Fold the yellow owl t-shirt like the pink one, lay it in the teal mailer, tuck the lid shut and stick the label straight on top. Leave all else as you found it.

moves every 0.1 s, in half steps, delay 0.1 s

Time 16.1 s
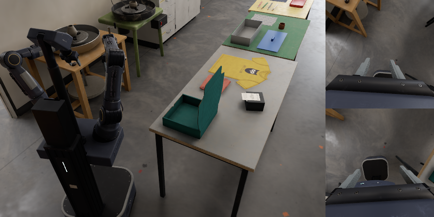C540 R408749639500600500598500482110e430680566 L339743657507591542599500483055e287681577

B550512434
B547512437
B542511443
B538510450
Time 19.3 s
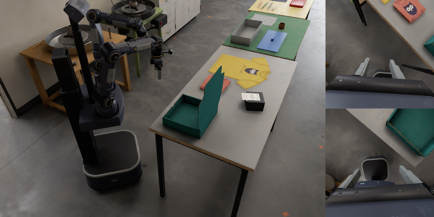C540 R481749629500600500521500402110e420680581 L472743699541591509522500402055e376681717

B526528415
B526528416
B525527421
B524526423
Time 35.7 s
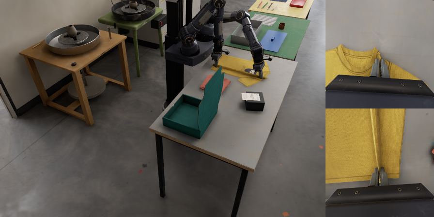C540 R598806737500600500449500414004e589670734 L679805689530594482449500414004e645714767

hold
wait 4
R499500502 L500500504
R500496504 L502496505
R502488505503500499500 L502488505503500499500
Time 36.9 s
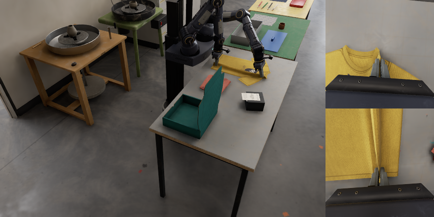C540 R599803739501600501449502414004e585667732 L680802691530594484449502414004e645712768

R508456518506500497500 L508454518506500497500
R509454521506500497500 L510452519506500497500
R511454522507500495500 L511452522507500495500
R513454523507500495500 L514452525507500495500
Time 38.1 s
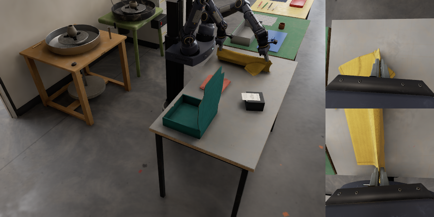C540 R608776754510598516450519415004e559657721 L689775705538592497449518416004e643694777

R521468536507500495500 L521468536509500496500e506486519
R522470539507500495500 L522470539507500495500
R522472539507500495500 L522472539507500495500
R521476536507500495500 L521476536506498497500
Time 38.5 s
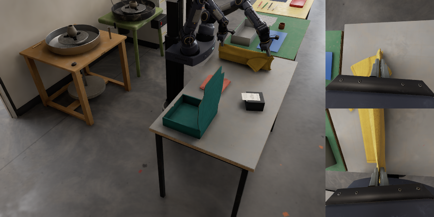C540 R612769761513597521451525417004e558656722 L693769713541591502450525417004e644690782

R516480534506500497500 L517480532506498497500
R514484528506500497500 L514484528505500496500
R511488522 L511486522504500497500
R508494515504500497500 L508490515503500499500
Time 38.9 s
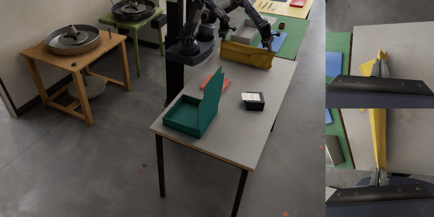C540 R616765768515596525451529418004e558656723 L697765719544590506451530418003e644687785

R503496511 L504494509503500499500
L500498504
hold
hold
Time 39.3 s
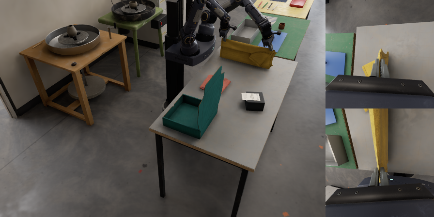C540 R618764770516595527451531418004e559656723 L699763722544589508451531418003e644686786

hold
hold
hold
hold
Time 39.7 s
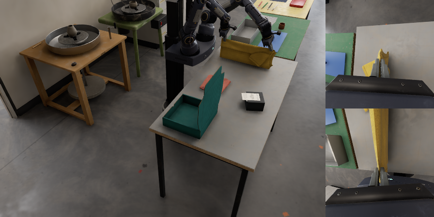C540 R618764770516595527451531418004e559656723 L698764721544589508451531418003e644686786

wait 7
R498500499 L497500501
R496502498 L496502498
R494508494 L494506494
R491512491 L491510491
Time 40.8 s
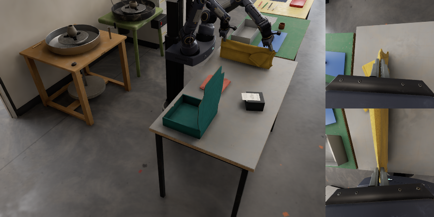C540 R617764770516595527452531418004e559656723 L698764721544589508451531418003e644687786

R490516485 L490516485
R487520482 L489520483
R485524478 L486524479501500498500
R483528477 L483528477
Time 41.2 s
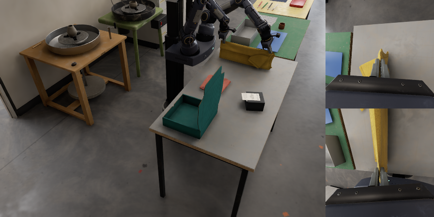C540 R616767767516595527451531418004e559656722 L697767719544589508451531418003e644689783

R482532474501500498500 L480530473
R481534472 L481532472
R481532472 L481532472
R480532473 L481532472501500498500
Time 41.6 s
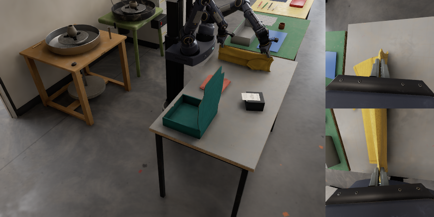C540 R612775761516595527452532419004e561658719 L693774713544589508452532418003e643693777

R480532473 L481532472
R481534472503500499500 L481534472
R481532472 L480532473
R480532473 L480532473
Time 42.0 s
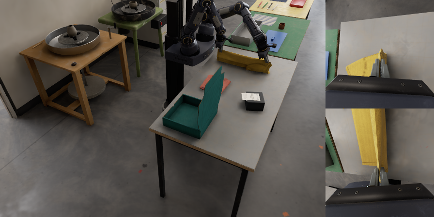C540 R608782755516595528452532419004e564660715 L689781706545589509452532419003e641700770

R480534473 L480532473
R481534472 L481534472
R481532472 L481532472
R481532472 L480532473
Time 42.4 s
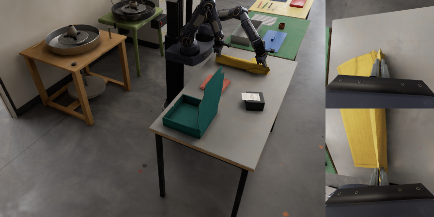C540 R605789748517594529452533419004e568664710 L686789700545589509452532419003e638706764

R480532473 L480532473
R480532473 L481532472
R481530472 L481530472
R483528473 L482528474
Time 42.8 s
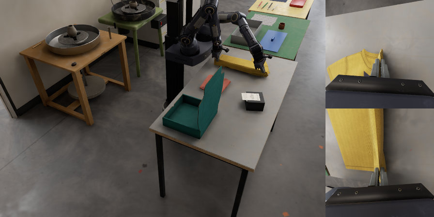C540 R601795743517594529452533419004e572668704 L682795695545589509452532419003e635715759

R485524476 L483524477
R485522481 L485520481
R488516484 L490514485
R490512488 L490512488
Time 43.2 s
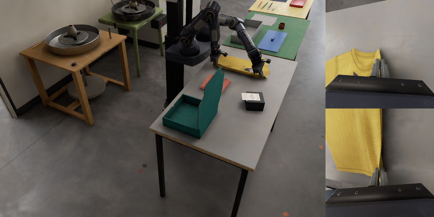C540 R598802737516594529452533419004e574673698 L678801688545589509452532419003e631723754

R495508493 L493508492
R496504495 L495504497
hold
hold
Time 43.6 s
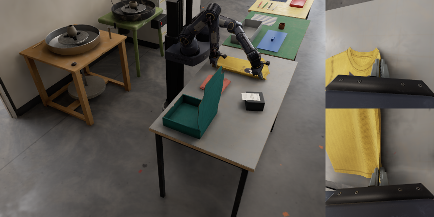C540 R596804734516594528452533419004e574674696 L677803686545589509452532419004e629728752

hold
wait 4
L500498504
hold
hold
